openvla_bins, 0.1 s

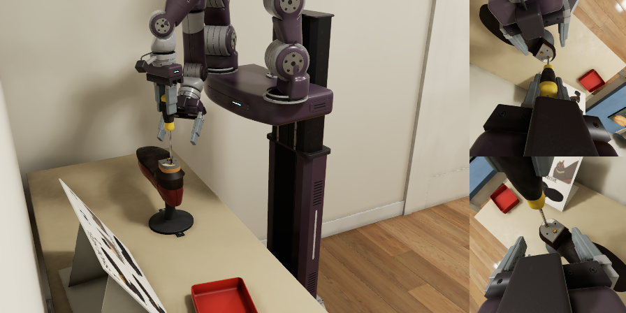R -168 -55 1424, -21 92 -33, -95 -12 29, 94. L -186 -132 1332, 1 92 39, 75 25 -61, 29. Base. Camera 795, -1 -92 -40

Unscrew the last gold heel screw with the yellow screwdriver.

128 128 128 128 128 128 254 129 128 128 128 86 110 0 128 128 128
